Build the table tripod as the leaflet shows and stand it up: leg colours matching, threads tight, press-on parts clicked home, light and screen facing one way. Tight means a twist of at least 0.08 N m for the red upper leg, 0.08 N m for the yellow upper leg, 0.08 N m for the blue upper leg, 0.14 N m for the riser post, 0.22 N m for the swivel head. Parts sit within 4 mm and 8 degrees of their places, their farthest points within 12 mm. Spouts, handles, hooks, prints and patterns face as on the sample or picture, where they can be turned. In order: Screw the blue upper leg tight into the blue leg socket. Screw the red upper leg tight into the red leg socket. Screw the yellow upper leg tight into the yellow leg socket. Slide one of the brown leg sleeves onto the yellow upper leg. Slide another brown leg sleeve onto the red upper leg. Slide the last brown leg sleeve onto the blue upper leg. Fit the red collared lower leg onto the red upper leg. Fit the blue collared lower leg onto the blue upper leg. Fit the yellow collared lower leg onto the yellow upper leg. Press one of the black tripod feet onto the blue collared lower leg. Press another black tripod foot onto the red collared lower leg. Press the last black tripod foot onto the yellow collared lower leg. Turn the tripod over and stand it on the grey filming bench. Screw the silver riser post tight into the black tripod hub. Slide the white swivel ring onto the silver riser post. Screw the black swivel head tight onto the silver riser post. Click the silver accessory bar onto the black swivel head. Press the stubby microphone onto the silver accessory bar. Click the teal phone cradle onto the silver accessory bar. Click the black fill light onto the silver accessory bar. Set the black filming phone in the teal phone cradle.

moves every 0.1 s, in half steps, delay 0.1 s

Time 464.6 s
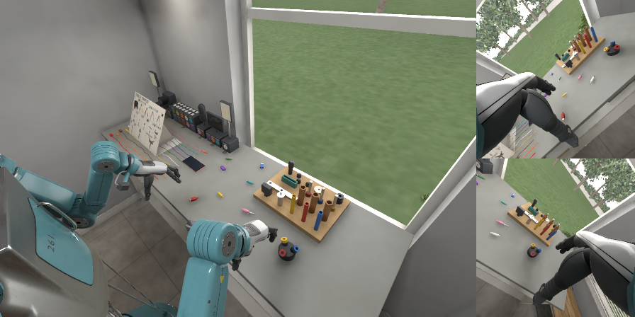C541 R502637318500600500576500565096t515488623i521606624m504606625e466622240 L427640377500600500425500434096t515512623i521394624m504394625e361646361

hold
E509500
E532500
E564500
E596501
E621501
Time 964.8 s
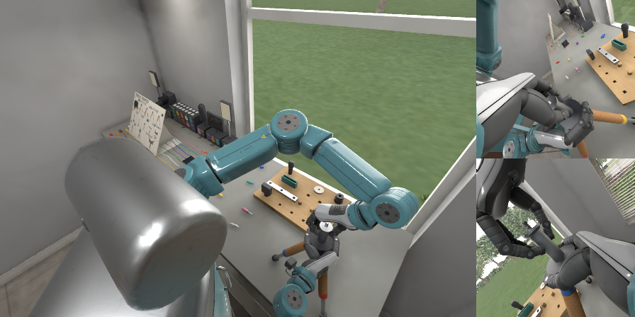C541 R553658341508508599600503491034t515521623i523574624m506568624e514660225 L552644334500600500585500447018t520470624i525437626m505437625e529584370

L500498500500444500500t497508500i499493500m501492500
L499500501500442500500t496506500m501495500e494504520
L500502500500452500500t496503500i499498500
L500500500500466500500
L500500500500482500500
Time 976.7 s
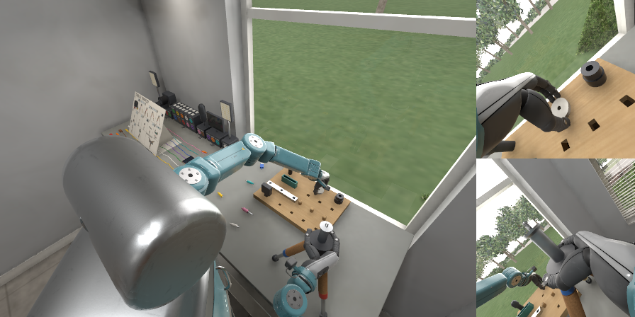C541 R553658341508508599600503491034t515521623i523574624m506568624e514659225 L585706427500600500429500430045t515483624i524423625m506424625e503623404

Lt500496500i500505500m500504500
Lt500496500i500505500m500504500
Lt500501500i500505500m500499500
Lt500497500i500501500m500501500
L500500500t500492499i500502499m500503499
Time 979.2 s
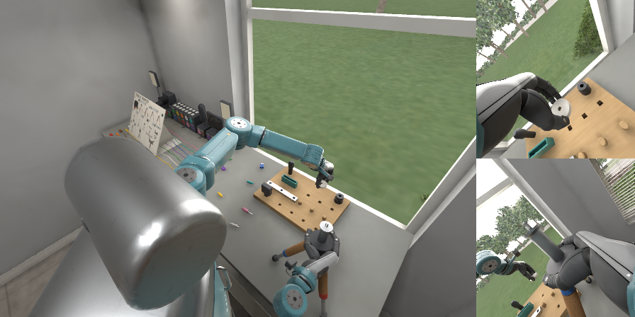C541 R553658341508508599600503491034t515521623i523574624m506568624e514660225 L579677411499600497425497434038t515481625i524428625m506427625e492611413

L475426432493512501500
L475426432493512501500
L477428430493514501500
L475430429493516501500
L475430429493516501500e500478500
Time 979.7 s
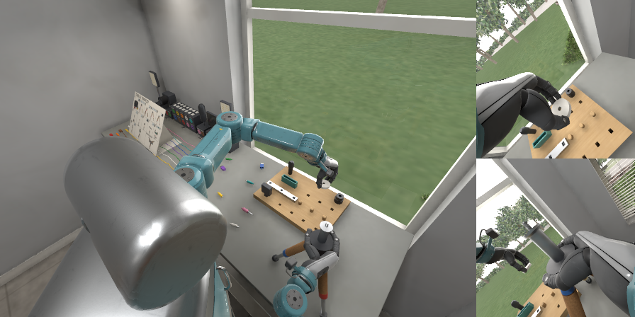C541 R553658341508508599600503491034t515521623i524574624m506568624e514660225 L572657392498600491418494443038t515481625i524428625m506427625e487606415

L476432426494516503500e504478499
L477434425494516503500e513480496
L476436423496514501500e520478492
L476438423496514501500
L474440419497512500500
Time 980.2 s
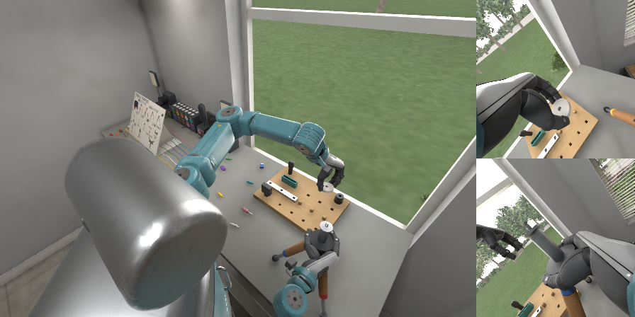C541 R553658341508508599600503491034t515521623i524574624m506568624e514660225 L565639372496599488411491456038t515481625i524428625m506427625e489601414

L474444416499508499500
L474450413501502499500
L474456413506498500500
L474468413510492499500
L474478416513484499500e570450437
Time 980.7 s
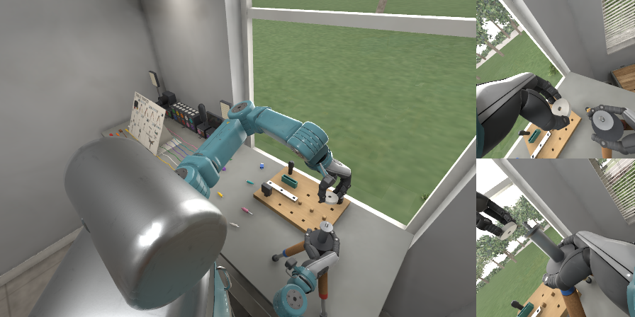C541 R553658341508508599600503491034t516521623i524574624m506568624e514660225 L559626351497599489409493459038t515481625i524428625m506427625e500594408

L477494428513482499500e562450434
L482504445513482499500e549454436
L489514463510486499500e533466451
L493518479507490499500e520480466
L496518490e509490483
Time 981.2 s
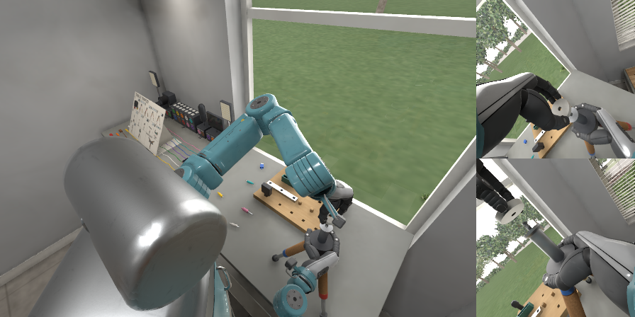C541 R553658341508508599600503491034t515521623i524574624m506568624e514660225 L553625334500600501416501445038t515481625i524428625m507427625e515582392

L500512497e500492494
L501506501
hold
hold
hold
L500502500
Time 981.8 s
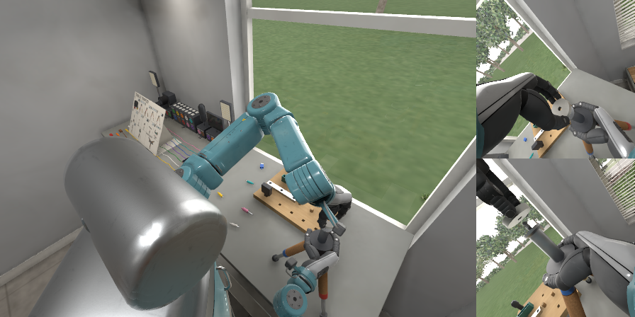C541 R553658341508508599600503491034t516521623i524574624m506568624e514660225 L553628333500600502417501444038t515481625i524428625m507427625e516580390

L500504500e497492497
L500508500e494484497
L500508500e494486500
L500508500e496490499
L500508500e496490499
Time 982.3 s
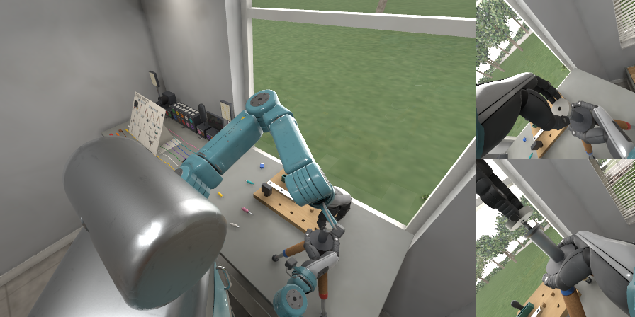C541 R553658341508508599600503491034t516521623i524574624m506568624e514660225 L553629333500600502417501444038t515481625i524428625m507427625e515578389

L500506500e496490499
L500504500e496490499
Rt500516497m500494498 L500502500e499496499
Le500498500
hold
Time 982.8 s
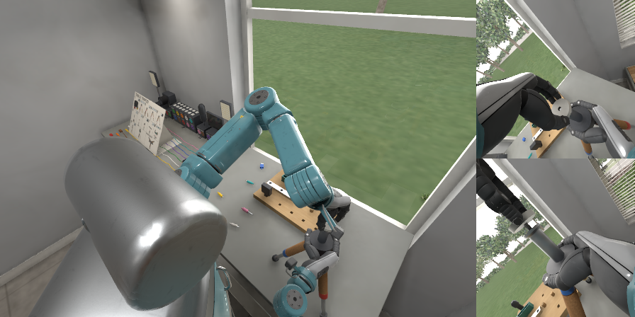C541 R553658341508508599600503491034t516521623i524574624m506568624e514660225 L553630333500600502417501444038t515481625i524428625m506427625e514576389

hold
L501504501500500503500
L501506501
L501510501499498501500
L501512501
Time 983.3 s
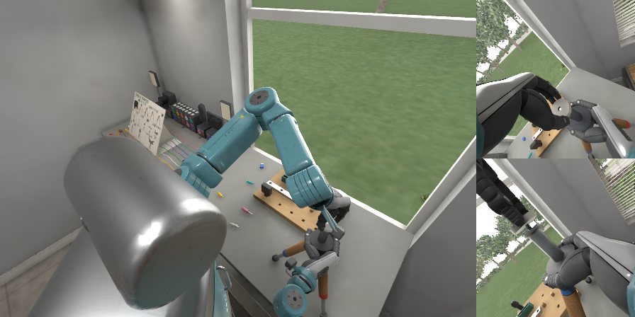C541 R553658341508508599600503491034t516522623i524574624m507568624e514659225 L553631333499600502417500444038t515481625i524428625m507427625e515576389

L500510500499500501500
L500506500t500490498i500504499m500504499
Lt500497500i500501500m500502500
Lt500501500i500499500m500499500
Lt500501500i500499500m500499500
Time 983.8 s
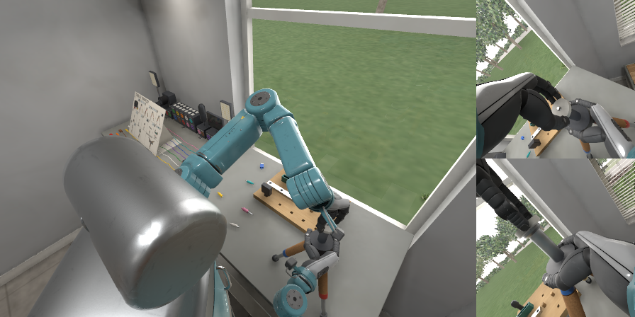C541 R553658341508508599600503491034t516522623i524574624m507568624e514659225 L553633334498600501417499444039t515481625i524428625m507427626e515577389

Lt500502500i500498500m500498500
Lt500502500i500497500m500498500
Lt500505500i500494500m500495500
Lt500508500i500490500m500491500
hold
hold
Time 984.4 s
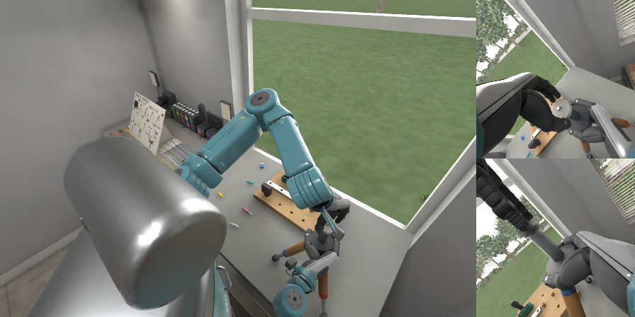C541 R553658341508508599600503491034t516522623i524574624m507568624e514659225 L553633334498600501417499444052t515487625i524420626m507420626e515577389

hold
hold
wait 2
L501494501
L503484503499500501500t500498500i500503500m500503500
L506470511497500503500t500496500i500504500m500504500
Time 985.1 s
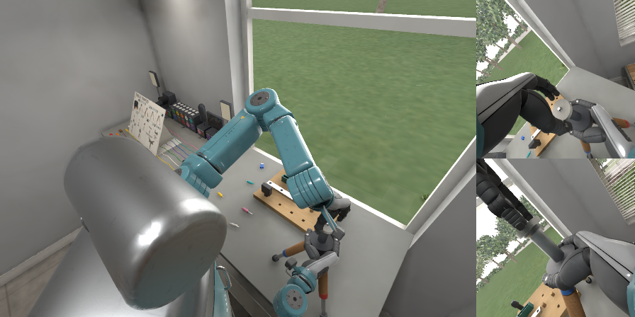C541 R553658341508508599600503491034t516522623i524574624m507568624e514659225 L553632334498600501417498444060t515491625i524416625m507416626e515577390

L511462523494500506500
L521466538493500510500t500500499i500501500
L530476551491500511500t500496499i500503500m500503499
L537498564493498510500t500500499i500501500m500501500
L541520571494496508500t500499500m500499500
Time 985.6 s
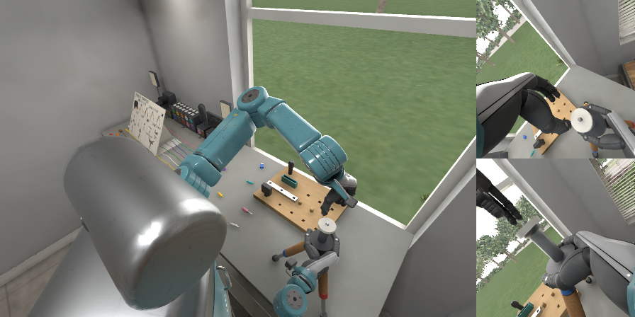C541 R553658341508508599600503491034t516522623i524574624m507568624e514659225 L558625343490599494418489444051t515487624i524420626m507421625e509578396

L541546574496496507500i500499500e478534532
L541566571497496503500m500499500e481534527
L540580567
L539586563503496497500
L537588561503494497500
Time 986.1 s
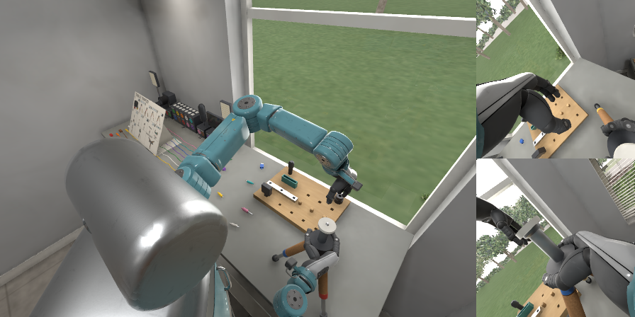C541 R553658341508508599600503491034t516522623i524574624m507568624e514660225 L569640362486599491420483442052t515487624i524420625m507420625e504587404

L539588560503494494500
L539588560503496494500
L539586560504496493500e504528501
L540584561504494493500
L540582561504494493500
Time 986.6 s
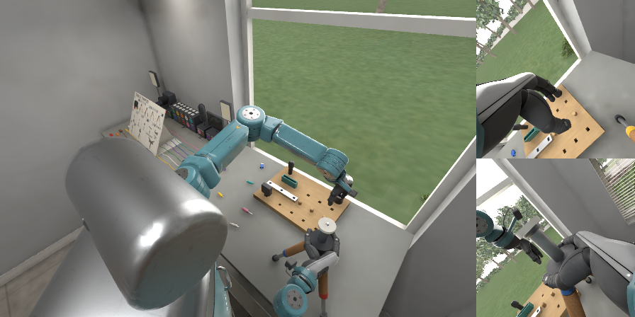C541 R553658341508508599600503491034t516522623i524574624m507568624e514660225 L580664378490599494423488438052t515487624i524420625m507420625e504597406

L543582564504494493500
L547574566504494493500
L551564570506492492500
L553556571506492492500e530528474
L549546567504494493500
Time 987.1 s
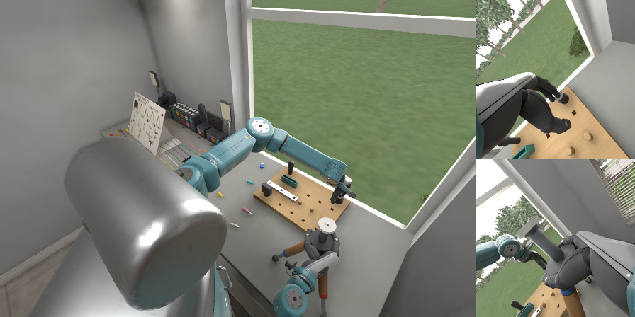C541 R553658341508508599600503491034t516522623i524574624m507568624e514660225 L592684397496600498426495432052t515487624i524420625m507420625e509607402

L544536560503494494500
L536528546503494494500
L528520531
L517514517500498497500
L508510506
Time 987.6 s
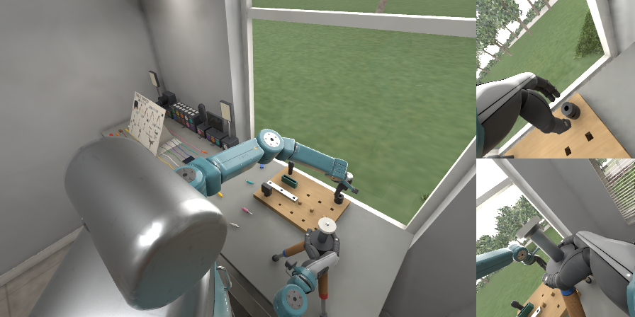C541 R553658341508508599600503491034t516522623i524574624m507568624e514660225 L601692410499600500429499430052t515487624i524420625m507420625e517614395

L503504500
hold
hold
L501506499
L504514499501500499500
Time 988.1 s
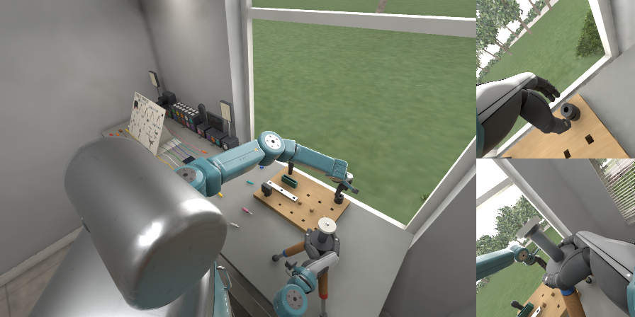C541 R553658341508508599600503491034t516522623i524574624m507568624e514660225 L602693411500600500429499429052t515487624i524420625m507420625e517615394

L504526499
L501536499
L501542499
L503540500t500497500i500503500m500503500
L501530499t500495500i500505500m500505500
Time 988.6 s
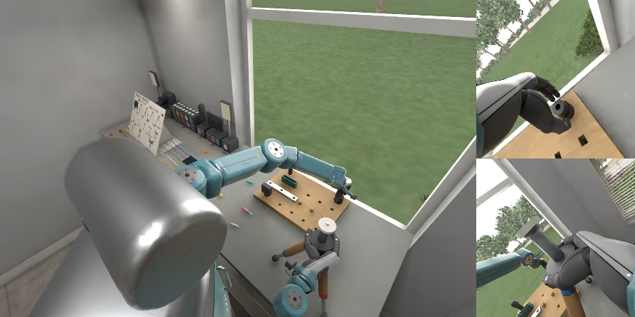C541 R553658341508508599600503491034t516522623i524574624m507568624e514660225 L603702411500600500429500429052t515487624i524420625m507420625e519621391

L500518500i500505500m500505500
L500508500t500496500i500505500m500505500
L500504500t500496500i500505500m500505500
Li500506500m500505500
Rt498515497 Lt500496500i500506500m500505500
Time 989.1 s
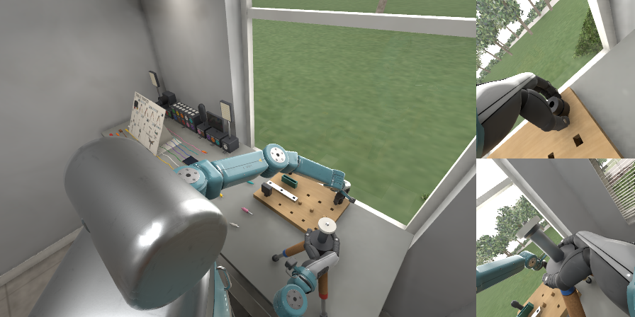C541 R553658341508508599600503491034t516522623i524574624m507568624e514660225 L603705411500600500429500429039t516481624i524427626m507427625e520624388

Lt500496500i500506500m500505500
Lt500501500i500501500m500505500
Lt500496499i499503499m500502499
Rt499516497m499493497 Lt501487498i499506498m500504498
L500496500t501479496i499509498m499507497
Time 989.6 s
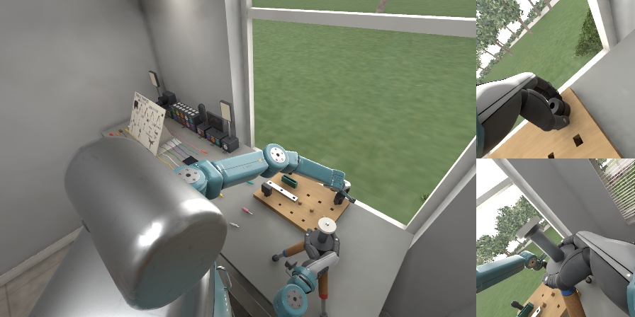C541 R553658341508508599600503491034t516522623i524574624m507568624e514660225 L603705411500600500429500429033t515480624i524433625m507432625e520624388

L500492500t501480495i499509498
L500482500t501480495i499511498m500510497
L500472500m500510497
L500466500i498511497e497470514
L500464500
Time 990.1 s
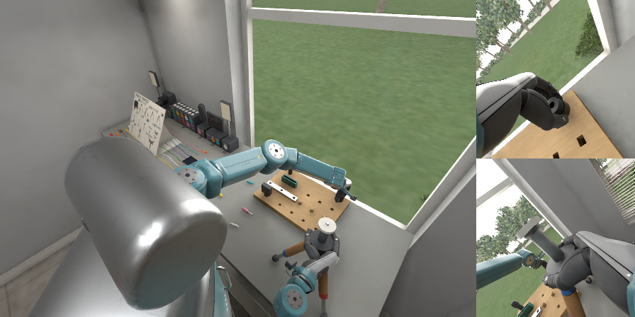C541 R553658341508508599600503491034t516522623i524574624m506567624e514660225 L603702410500600500429500429030t515477624i524433626m506432625e519622390

L500472500
L500480500
hold
hold
hold
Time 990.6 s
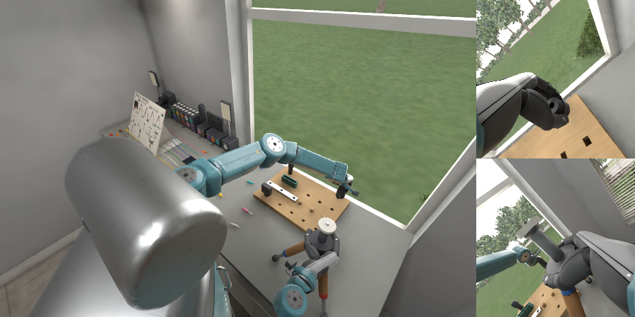C541 R553658341508508599600503491034t516522623i524574624m506567624e514660225 L603695410500600500429500429030t515478624i524433626m506432625e518617393

L496494493
L489484486
L481472474499504499500
L472462466497504500500
L464448454497504500500
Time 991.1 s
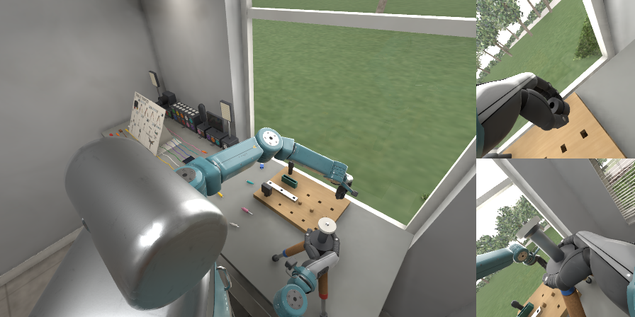C541 R553658341508508599600503491034t516522623i524574624m506567624e514660225 L600691406501600500428500430030t515478624i524433626m506432625e516613396

L457438447497506500500
L453430443496506501500
L453424443e464458526
L453422443496502504500
L453422443
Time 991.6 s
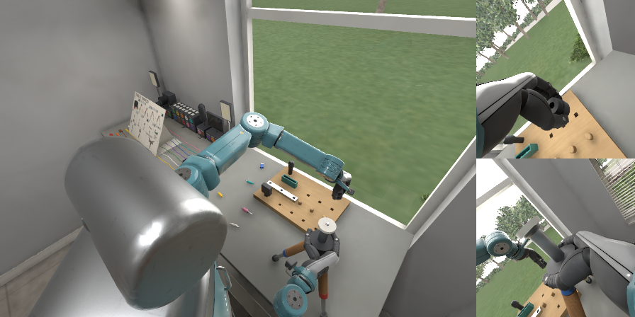C541 R553658341508508599600503492034t516522623i524574624m506567624e514660225 L588673392501600497426499433030t515478624i524433626m506432625e506603405

L454420444497498506500
L456418443
L456420443497496506500
L457422441498496507500e500466494
L458422437500494506500e512462486
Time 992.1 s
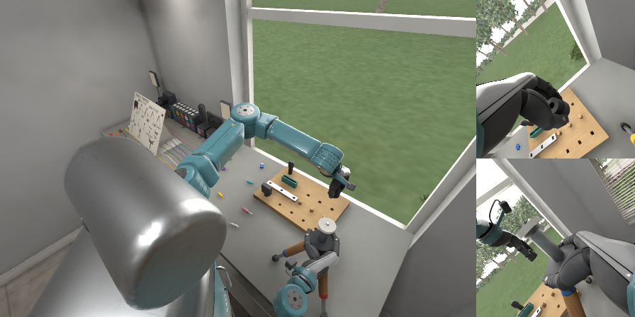C541 R553658341508508599600503492034t516522623i524574624m506567624e514660225 L576654378499600495427496432030t515478624i524433626m506432625e501596408

L457424433501494504500e514456480
L457430427501494504500
L459436426501494504500
L460438419500494503500
L459446415501494501500e535452452
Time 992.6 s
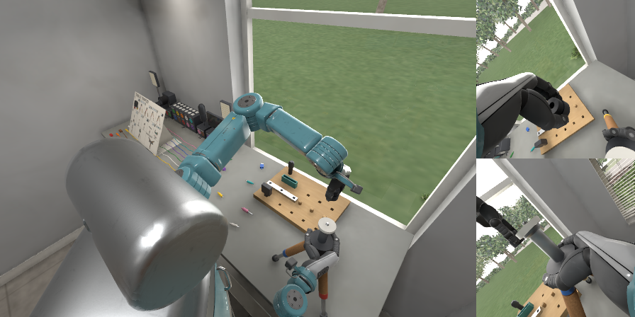C541 R553658341508508599600503492034t516522623i524574624m506567624e514660225 L564633358496600496431495428030t515478624i524433626m506432625e505585402

L462458415501494499500e529436441
L466468416501496499500e519424437
L471484430501496499500e515440441
L478496446501498499500e513460451
L486508463e510476465
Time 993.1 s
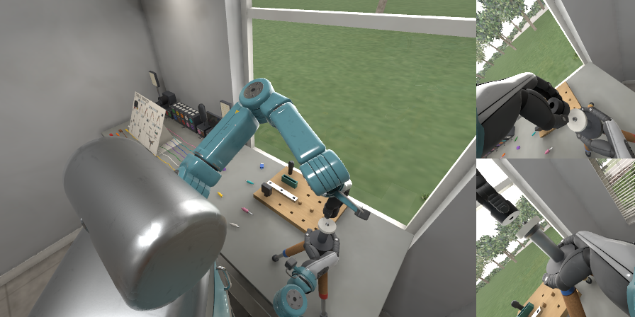C541 R553658341508508599600503491034t516522623i524574624m506567624e514660225 L554624337498600498435497424030t515478624i524433626m506432625e511569388

Rt498516497i499489499 L492512477500500500500e505482476
L496514490
L499512496
hold
hold
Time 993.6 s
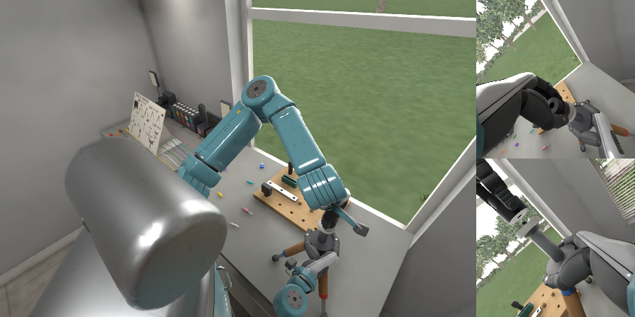C541 R553658341508508599600503491034t516522623i524574624m506567624e514660225 L553627333499600498435498424030t515478624i524433626m506432625e513566382

hold
L500504503
L501506504
L501508504497500500500
L501506504
hold
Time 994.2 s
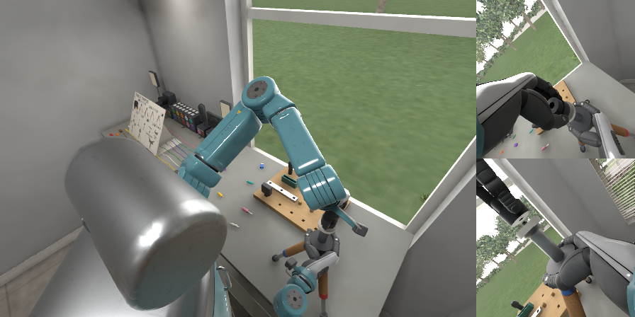C541 R553658341508508599600503491034t516522623i524574624m506567624e514660225 L553628333499600498435497424030t515478624i524433626m506432625e513567383

hold
hold
L500502500
L500504500
L500506500501500501500
L500506500
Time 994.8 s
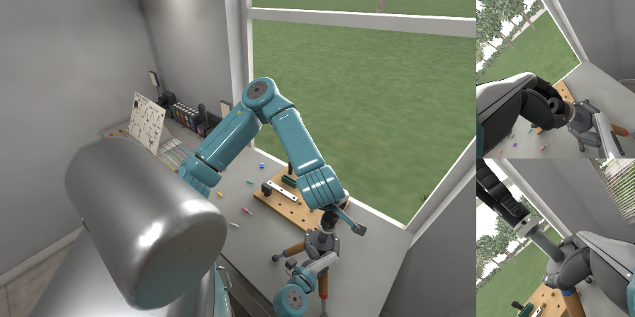C541 R553658341508508599600503491034t516522623i524574624m506567624e514660225 L553629334498600497435497424030t515478624i524433626m506432625e513567383

hold
L501502499
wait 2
L500502500500522500500
L500502500500550500500
L500502500499578499500e462524562
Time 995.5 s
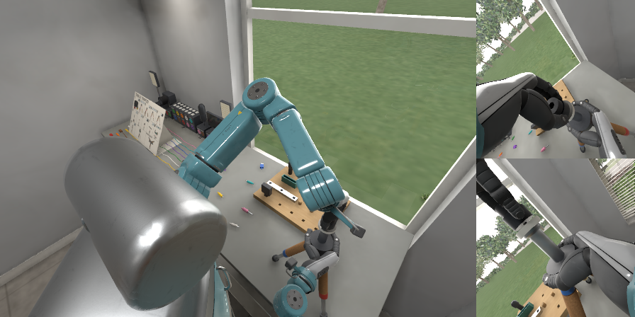C541 R553658341508508599600503492034t516522623i524574624m506567624e514660225 L553630333498600498430497428030t515478624i523433625m506433625e513568384

L501502499499600499500
L500502500500610500500
L500502500500610500500
L500502500500608500500e450550554
L500502500499604499500
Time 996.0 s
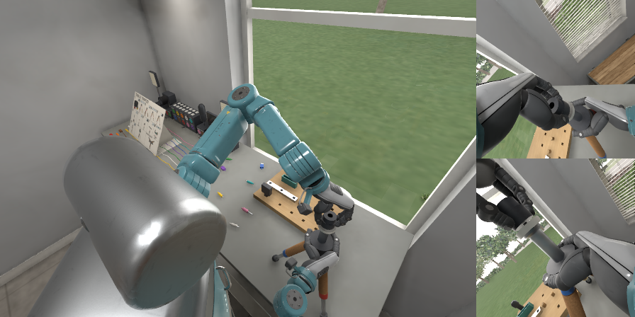C541 R553658341508508599600503491034t516522623i524574624m506567624e514659225 L553630333497600500400497509030t516478624i523433625m506433625e501579403

L500502500499600499500
L500502500500598500500
L500502500500600500500
L501502501499604501500t499480495i499510497m500508497
L501502501499606501500
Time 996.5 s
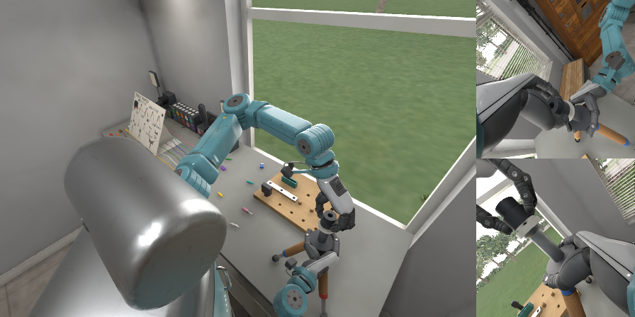C541 R553658341508508599600503491034t516522623i524574624m506567624e514660225 L553630333499600503448497586030t516478624i524433625m506433625e497588408

L500502500499610501500
L500502500500612500500
L500502500500614500500
L500502500500614500500e572498430
L500502500501612501500e563488424
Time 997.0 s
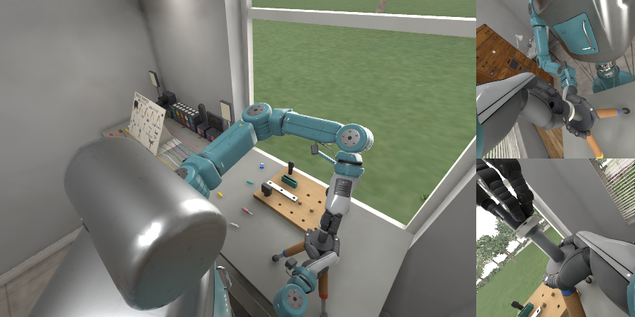C541 R553658341508508599600503491034t516522623i524574624m506567624e514660225 L552630333502600502545497589030t516477624i524433625m506432625e513593397

L501502501501612501500
L501502501501614501500e549488427
L500502500503614500500e529454430
L501502499503612500500e511424434
L501502499503602500500e499422442
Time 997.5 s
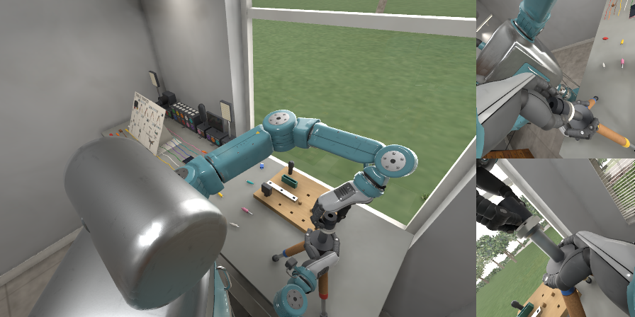C541 R553658341508508599600503491034t516522623i524574624m506567624e514659225 L552630334503600499600497506029t515477624i524433625m506432625e526587379

L501502501503580500500e495442458
L501502501501554501500
L501500499501526501500
L501502499e499492493
L500502500e499494496
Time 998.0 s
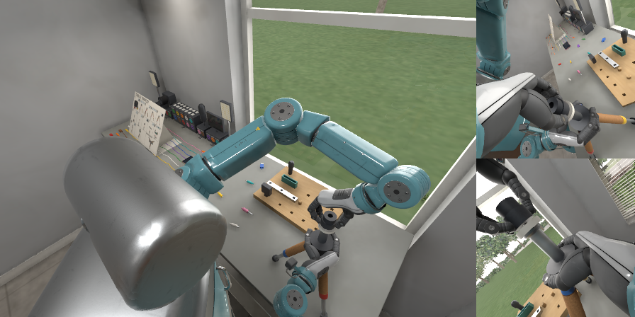C541 R553658341508508599600503491034t516522623i524574624m506567624e514660225 L553630334502600498584497446029t515477624i524433625m506432625e526576370

hold
Lt501489498i499506499m500505499
Lt500499500i500501500m500501500
Lt500501500i500499500m500499500
Lt500501500i500499500m500499500
Lt500502500i500498500m500498500
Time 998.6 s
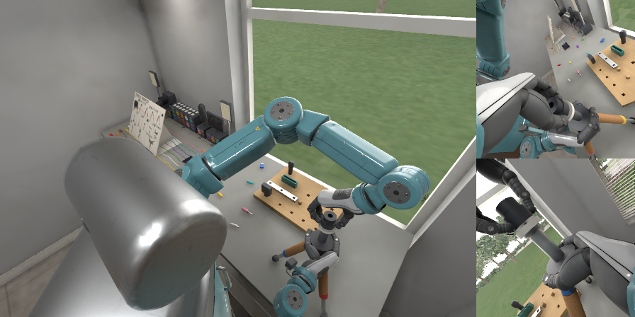C541 R553658341508508599600503492034t516522623i524574624m506567624e514660225 L553630334502600498584497446033t514479624i524431626m506430626e526575370

Lt500502500i500497500m500497500
Lt500507500i500490500m500491500
Ri498488498m500494498 Lt501505500m500493500
Li499494500
hold
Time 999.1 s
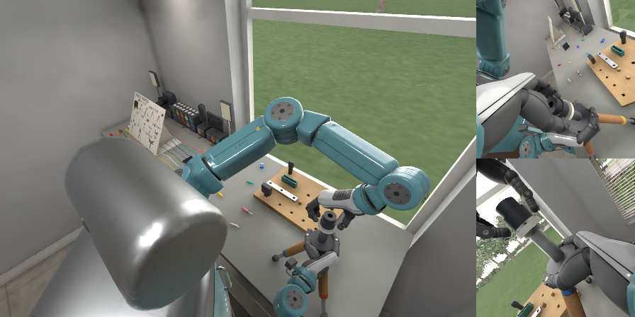C541 R553658341508508599600503492034t516522623i524574624m506567624e514660225 L553630334502600498584498446046t514484624i524423626m506423626e526575369

hold
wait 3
L500500500500490500500
L500500500500468500500
L500500500500442500500e496502513
L500500500500416500500
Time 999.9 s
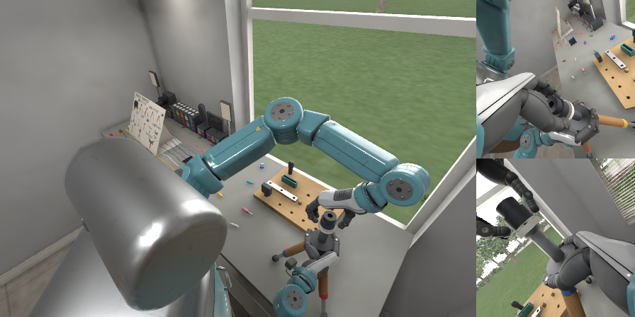C541 R553658341508508599600503492034t515522623i523574624m506568624e514660225 L553630334502600499592498460048t515484624i523421626m506422626e526575370

L500498500500398500500e481500541
L500500500499392501500
L500498500499392501500
L500500500499392501500e458526580
L500500500500392500500e451534584
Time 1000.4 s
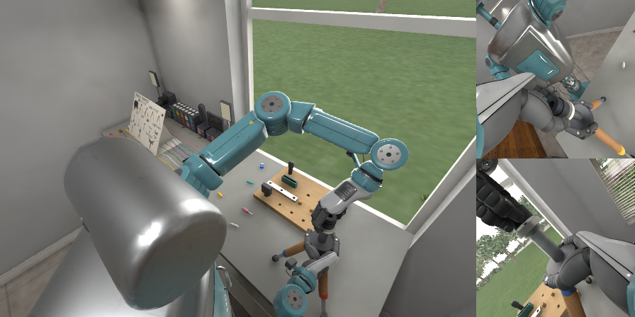C541 R553657341508508599600503492034t515522623i523574624m506567624e514659225 L553630333502600501585498552048t515484624i523421626m506422626e520576382

L499500501500392500500
L500498500497392500500
L500498500497392500500
L500498500499394501500e430492549
L500498500499398501500
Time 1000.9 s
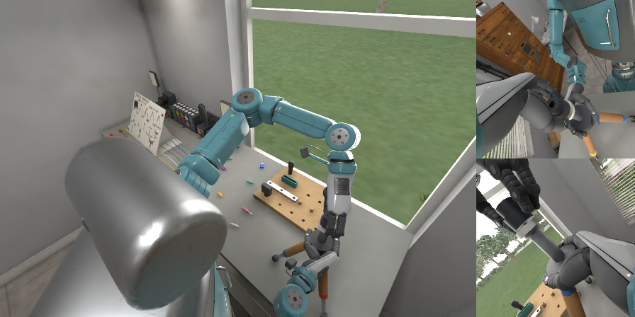C541 R553657341508508599600503492034t515522623i523574624m506567624e514660225 L553630333501600502501498600048t515484624i523421626m506422626e504581401

L501498499499402499500e445472520
L501500499499410499500
L499500499497416500500
L500500500497418500500e487480496
L500500500499418501500e509498494
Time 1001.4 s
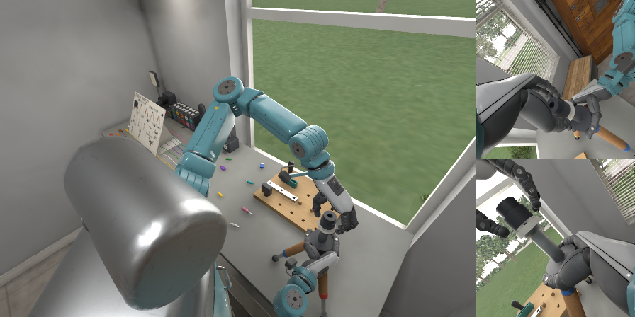C541 R553657341508508599600503492034t515522623i523574624m506567624e514659225 L552630333500600501426499567048t515484624i523421626m506422626e491574406

L503500500500416500500e530502485
L503498500499406499500e546492469
L501498499499396499500
L501498499499390499500
L503500497499390499500e555440405
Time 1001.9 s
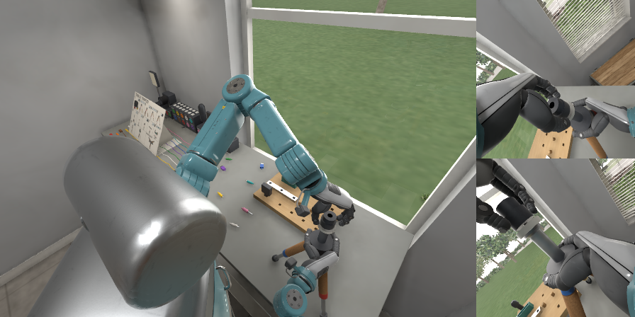C541 R553657341508508599600503492034t515522623i523574624m506567624e514659225 L552630333500600500400500497048t515484624i523421626m506422626e499570399

L501500499500390500500
L501500501500394500500t500496500i500502500m500503500
L500500500500412500500t500494500i500505500m500506500e535478424
L500500500500434500500t500494500i500506500
L500498500500464500500t500495500i500506500m500506500
